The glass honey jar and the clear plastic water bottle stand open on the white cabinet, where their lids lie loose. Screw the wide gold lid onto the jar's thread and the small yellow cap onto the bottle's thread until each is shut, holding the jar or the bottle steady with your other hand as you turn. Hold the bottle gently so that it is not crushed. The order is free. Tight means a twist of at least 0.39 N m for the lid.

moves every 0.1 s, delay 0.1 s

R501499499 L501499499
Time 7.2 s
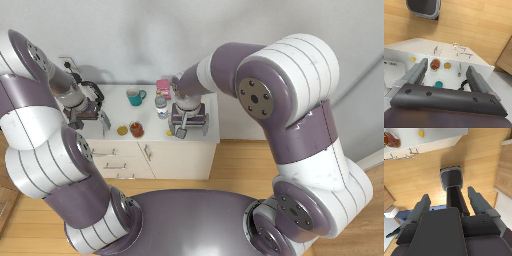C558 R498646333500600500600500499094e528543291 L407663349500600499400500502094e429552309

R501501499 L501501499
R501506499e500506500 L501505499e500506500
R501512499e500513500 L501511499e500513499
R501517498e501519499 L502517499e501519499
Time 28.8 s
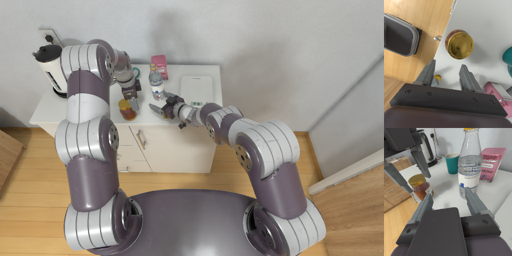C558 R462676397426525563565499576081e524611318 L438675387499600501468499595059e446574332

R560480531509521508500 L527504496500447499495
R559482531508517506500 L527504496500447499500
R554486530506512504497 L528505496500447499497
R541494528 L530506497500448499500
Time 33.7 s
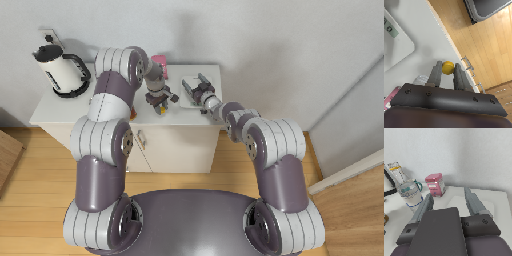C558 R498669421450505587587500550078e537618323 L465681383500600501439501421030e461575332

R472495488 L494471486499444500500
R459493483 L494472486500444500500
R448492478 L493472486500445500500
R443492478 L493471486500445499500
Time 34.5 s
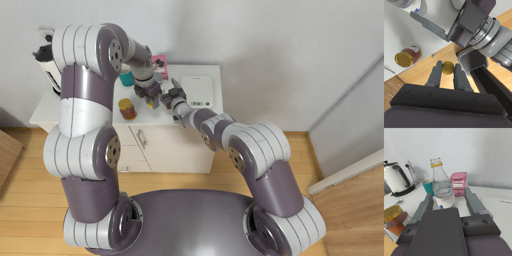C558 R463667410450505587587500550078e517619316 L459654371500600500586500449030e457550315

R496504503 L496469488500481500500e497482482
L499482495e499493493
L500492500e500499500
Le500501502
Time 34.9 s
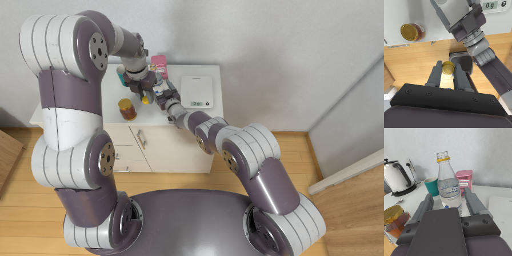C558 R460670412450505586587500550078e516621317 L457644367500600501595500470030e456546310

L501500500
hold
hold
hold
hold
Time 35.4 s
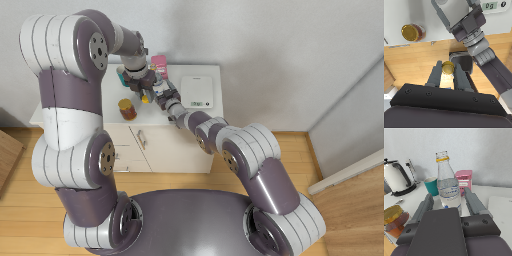C558 R461670412450505586587500550078e516621317 L457643368500600500595500470030e456546310

hold
R502499499 L502499499
hold
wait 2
R498500504
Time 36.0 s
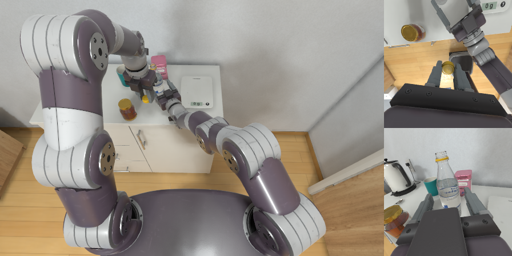C558 R461670412450505586587500550078e516621317 L458644368500600500595500470030e456546310

R495502511e496509508 Le499501501
R491503518e494514513 Le500501502
R488504523500500499495e493520514 Le500501503
R488503522e494523511 Le499500502
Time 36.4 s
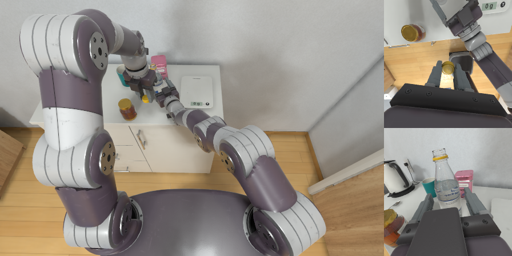C558 R458671418450505586587500550078e515625320 L458643368500600500595500470030e456546310

R491501517e495520508 L501499499e501500501
R493500512e496515506 Le500501503
R495499508e497512505 Le500501503
R498499503
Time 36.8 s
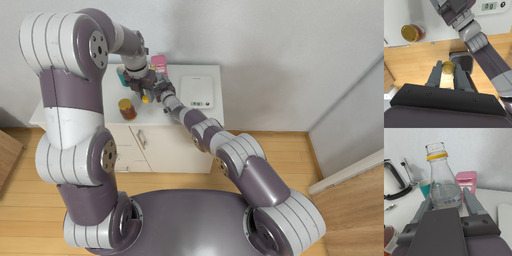C558 R454672425450505586587499550073e513633323 L458643368500600500595500470030e456546310

hold
R501498499
R501498499500500500495
hold
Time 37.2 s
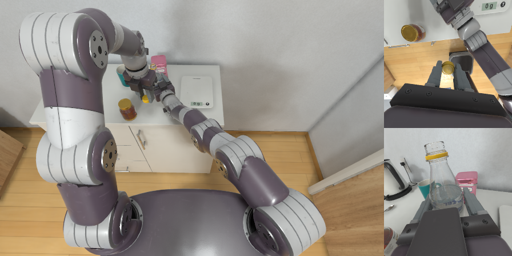C558 R453672426450506586587499550069e512634324 L458643368500600500595500470030e456546310

R501499499500500501495
hold
hold
R501499498500500500495
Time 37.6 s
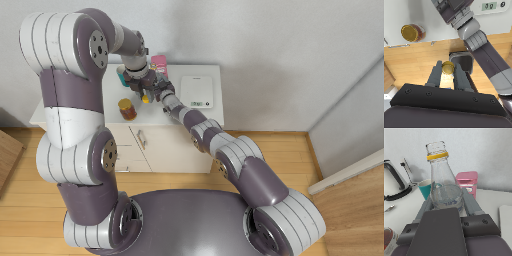C558 R453672426450505586587500550066e512635324 L458643368500600500595500470030e456546310

hold
R501499499500500500505
hold
R502499498500500500505
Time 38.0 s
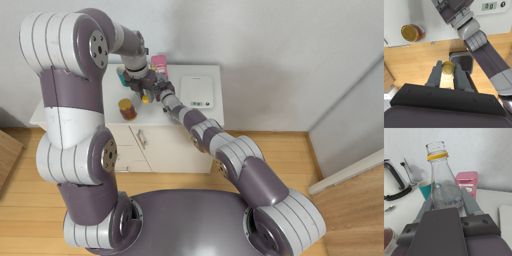C558 R453672426450506586587500550064e512635324 L458643368500600500595500470030e456546310

hold
R501499499
hold
hold
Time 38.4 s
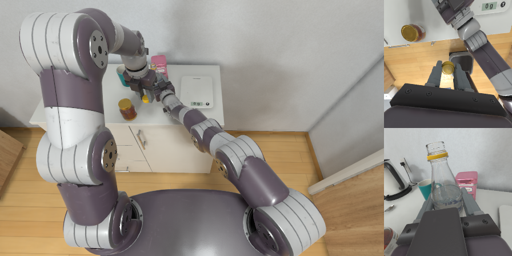C558 R453672426450506586587499550063e512634324 L458643368500600500595500470030e456546310

R501498499
R501494499e500496500 L501494499e500497501
R501485499e500488500 L501486499e500489500
R501474499e500479501 L501477499e500482500
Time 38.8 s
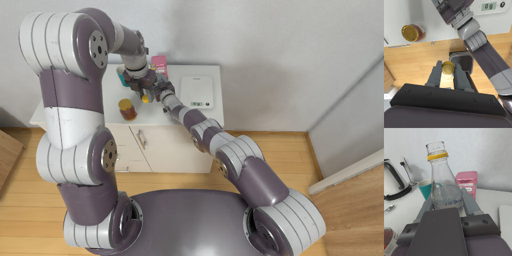C559 R453673426450506586587500550063e513634323 L458643368500600500595500470030e456545309

R501469498e500473501 L501473498e500479499
R501473497e500476501 L501476498e500481500
R501478498e500482501 L501481498e500483502
R501481499e500486500 L501484499e500484503
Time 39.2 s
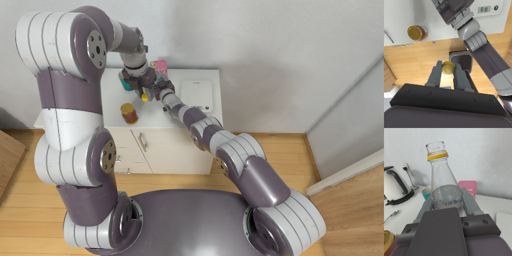C558 R453670426450506586587499550063e512632324 L458641368500600500595500470030e456546309

R501486499e501492500 L501488499e500485505
Re501499500
R502498498
hold
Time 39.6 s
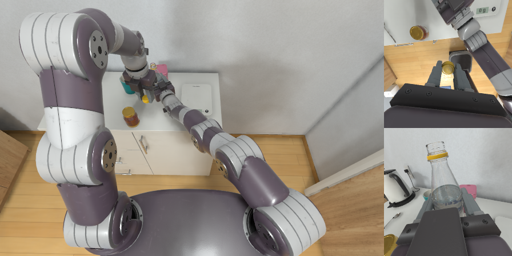C558 R453673425450506586587500550063e513634323 L458644368500600500595500470030e456546310

hold
hold
R501498495 L501499499
R501499491 L501500500
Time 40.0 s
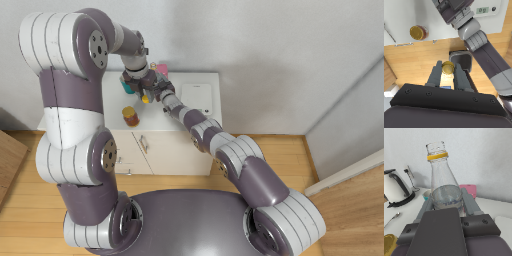C558 R453672426450506586587500550063e513634323 L458643368500600500595500470030e456546310

R502501484 L501502501
R503503477 L501504502
R503505469 L501506504
R503507463501500501500 L500507505
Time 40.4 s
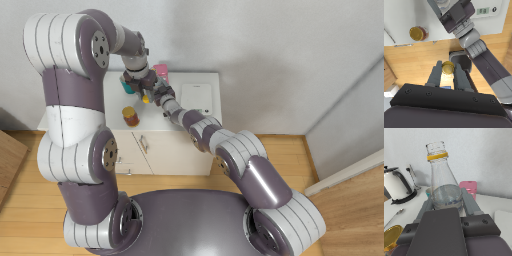C558 R454674418450506586587500550063e512629322 L458645369500600500595500470030e456547311

R504508459 L500508507
R504509459 L500510508
R503510463 L501512510
R503511470 L501513511
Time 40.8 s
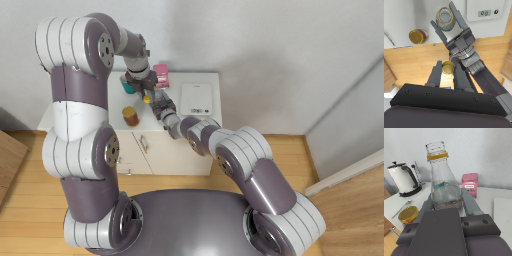C558 R456679400450505587587500550063e510622315 L457650373500600500595500470030e456551316

R502512478 L501512511
R501514486 L501511509
R501513492 L502509508
R501510495 L502507507
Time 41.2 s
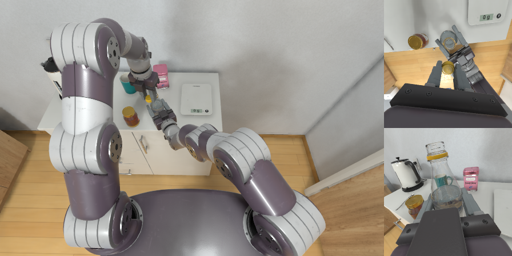C558 R456684394450505587587500550063e509625312 L457655377500600500595500470030e456555320

R501505497 L502505505
R501502498 L502504504
R501500499 L502502502
hold
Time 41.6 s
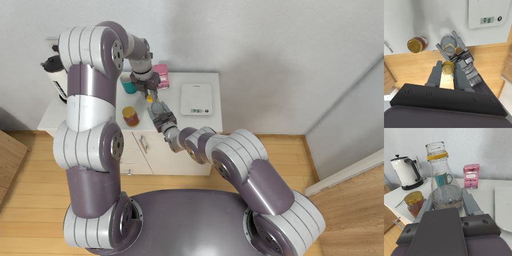C558 R456687393450505587587500550063e509628312 L458658380500600500595500470030e457558323

L501499500
hold
hold
hold
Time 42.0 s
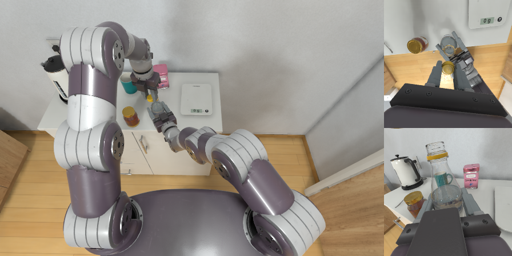C558 R456687394450505587587500550063e509628312 L458658380500600500595500470030e457559324

hold
hold
hold
L502500502502500500500
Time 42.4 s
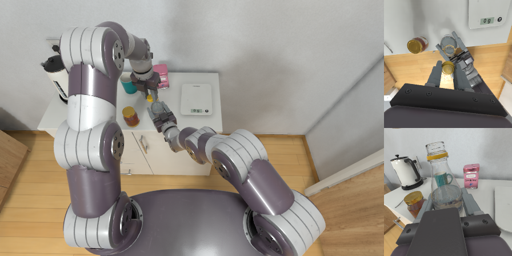C558 R456687394450505587587500550063e509628312 L458658380500600500595500470030e457559324

L503501507505500499500
L505504512510500497500
L505505514513500496500
L504506510510500497500
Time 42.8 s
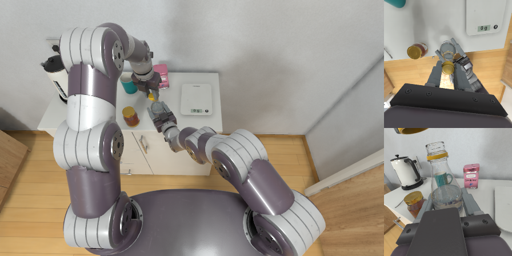C558 R456687394450505587587500550063e509628312 L459659385503599510595501470030e456559323

L502506506505500498500
L501505502
L501504500
L502502500
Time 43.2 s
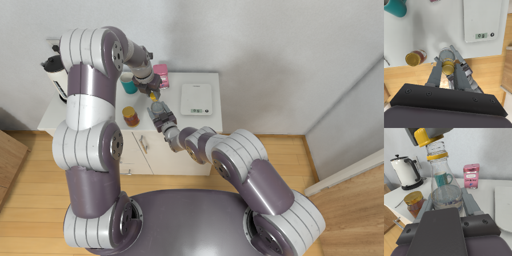C558 R456687394450505587587500550063e509628312 L459662387505598516595500470030e456560324

L502501502499500500500
L502501501495500502500
L502501500491500503500
L501501499489500504500
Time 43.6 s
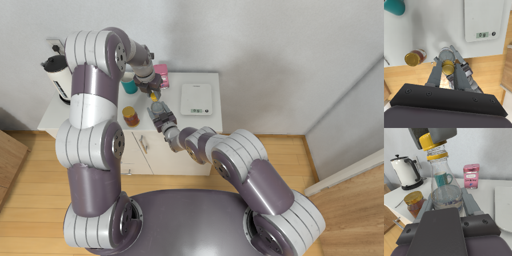C558 R456687394450505587587500550063e509628312 L460663388504599512595500470030e456562326

L501501498490500504500
L501500499494500502500
hold
hold
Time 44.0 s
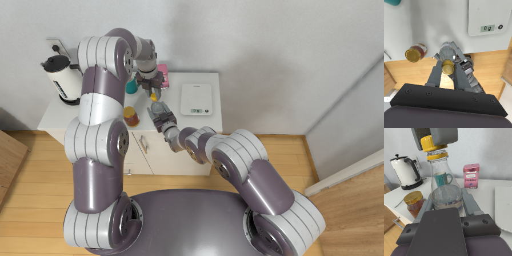C558 R456687393450505587587500550063e509628312 L460664388499600500595500470030e458567329

hold
hold
hold
L501500498
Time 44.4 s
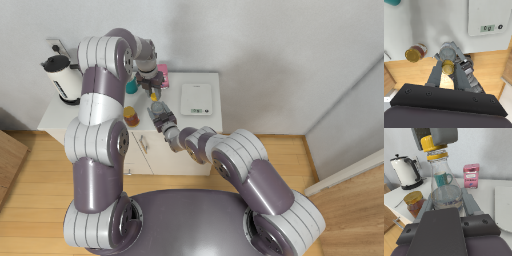C558 R456687393450505587587500550063e509628312 L460664388500600500595500470030e458567330

L501501498500501500500
L501502498500508500500
L501503499500517500500
L501502499500528500500
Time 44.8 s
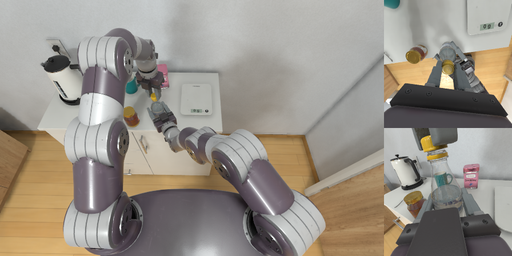C558 R456687394450505587587500550063e509628312 L460664388499600500593501463030e458567330

L501502498500538500500
L501501498500546500500
L501501498500550500500
L501501499500552500500
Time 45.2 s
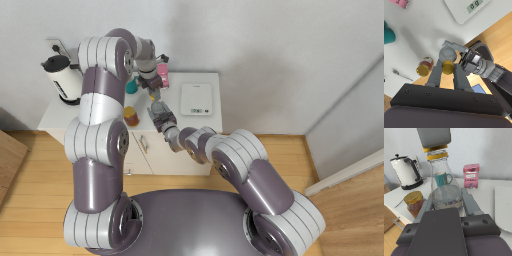C558 R456687394450505587587500550063e509628312 L460664388500600500558500418030e458568330

L501501499500552500500
L501501499501552500500
L501501499501552500500
L501501499501552500500
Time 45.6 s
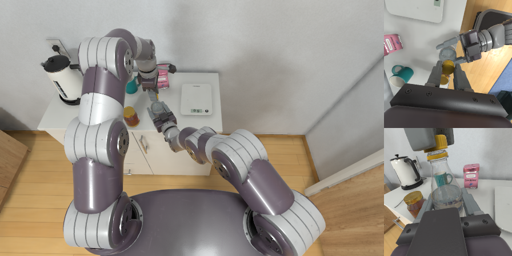C558 R456687394450505587587500550063e509628312 L460664388500600499487499401030e458568330

L501500500501552500500
L501500500501552500500
L501500500501552499500
L501501500501552499500
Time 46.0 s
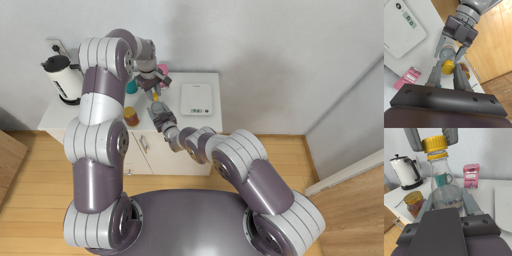C558 R456687394450505587587500550063e509628312 L460664388499600499423499436030e458568330

L502500500501552499500
L502500499501552499500
L502500499501552499500
L502500499501552499500
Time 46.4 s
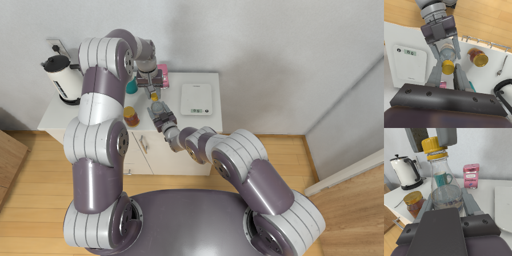C558 R456687394450505587587500550063e509628312 L459664388499600499400499506030e458568330

L502500500501552499500
L502501500500552499500
L502501499500552499500
L502500499500552499500
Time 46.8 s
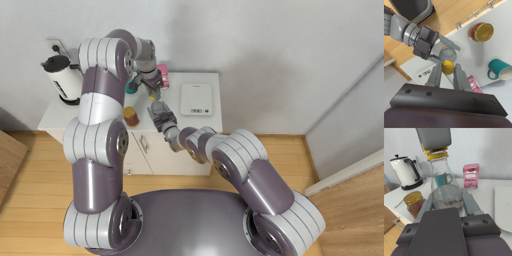C558 R456687394450505587587500550063e509628312 L459665388499600500431500572030e458568330

L502500499500552499500
L502501499500549500500
L502501498500545500500
L502500498500541500500
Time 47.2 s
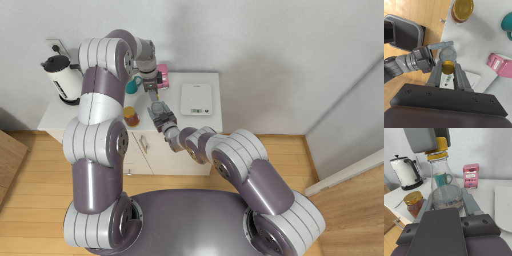C558 R456687394450505587587500550063e509628312 L459665388499600500496500600030e458568330

L502501498500538499500
R499499499500499500505 L502501498500535499500
R499499499 L502501498499532500500
L502501498499527500500
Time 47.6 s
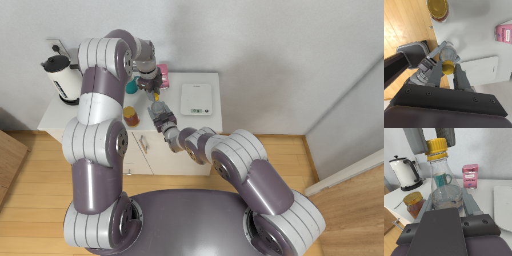C558 R456687394452504587588500548062e509628312 L459665388500600500545500589030e458568330

R499499499500498500505 L502501498500523500500
L501501498500515500500
R499499498
hold
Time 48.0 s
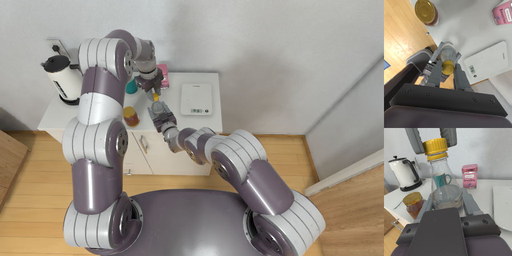C558 R456687394452504588588500548062e509628312 L459665388500600500565500576030e457568330

hold
L501499499500500500500
hold
hold
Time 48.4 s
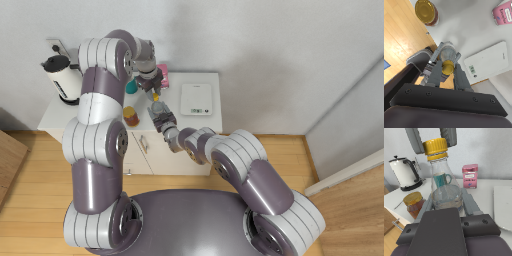C558 R456687394451505587587501549062e509628312 L459665388500600500564500577030e457568330

hold
L501499499500500500500
hold
hold
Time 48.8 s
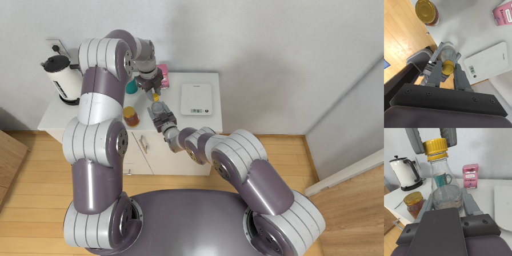C558 R456687394451505587587501549062e509628312 L459665388500600500564500577030e457569330

hold
L501499498500501500512
hold
hold
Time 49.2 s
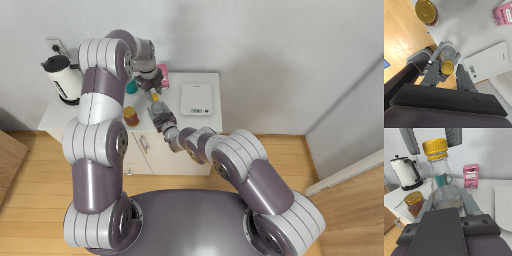C558 R456687393450505587587500550062e509628312 L459665388500600500564500577042e457569330

hold
hold
hold
R501496500 L501495498500502500500
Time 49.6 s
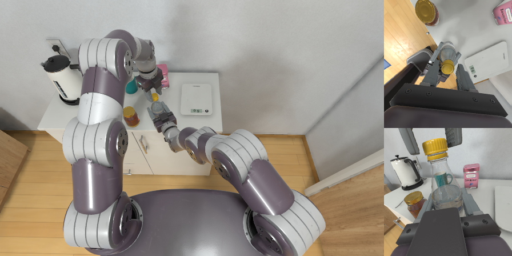C558 R456687394450505587587500550062e509628312 L459665388500600500564500577042e457569330

R501493502 L502489496500503500500
R502489508 L501479489
R502488516 L500472480
R504491526500500500500 L499474470
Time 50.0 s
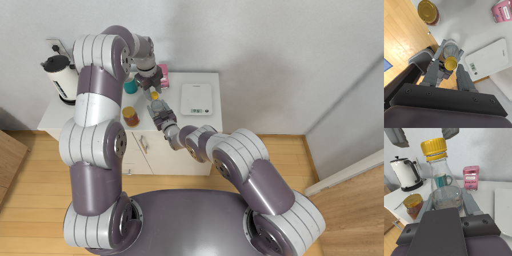C559 R456685396450505587587500550062e509627312 L460659385500600500566500575042e458565327

R503495532 L498480466
R504497533 L499488472
R504498531 L499493482
R503499526 L500497491
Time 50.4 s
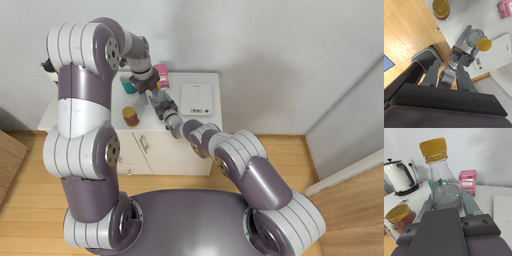C558 R457684411450504587587500550062e513633319 L459652374500600500566500575042e457553317

R503501520
R502503514
R502504508
R502504503500500500500e501511503 Le500502503
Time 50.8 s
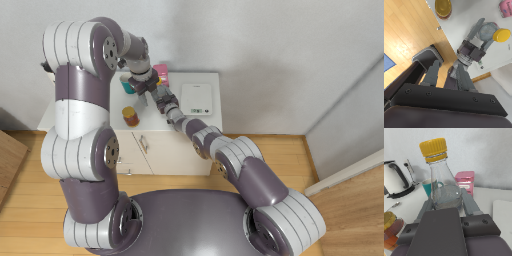C558 R457686418450505587587500550062e514641320 L458652373500600500566500575042e457552316

R501503500e501506502
R501501499e501503501
R501502498500500500510e501502500
hold
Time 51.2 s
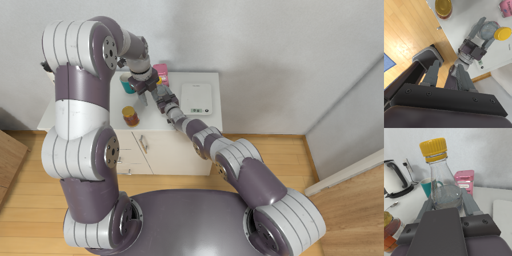C558 R457686419450505587587500550062e514642321 L458651373500600500566500575042e457552317

hold
R501498499500500500500
hold
hold
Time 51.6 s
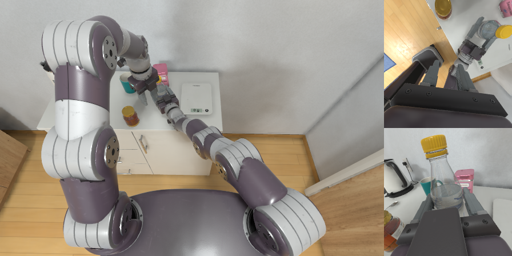C558 R457686419450505587587500550072e514641321 L458651373500600499566500575042e457552316

hold
hold
hold
hold
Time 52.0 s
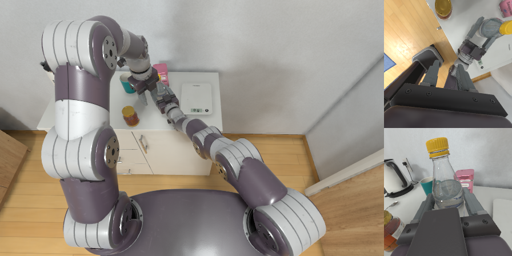C558 R457686419450505587587500550072e514641321 L458651373500600499566500575042e457552316

R503497494
R508495486500500500506
R514492474
R520488464
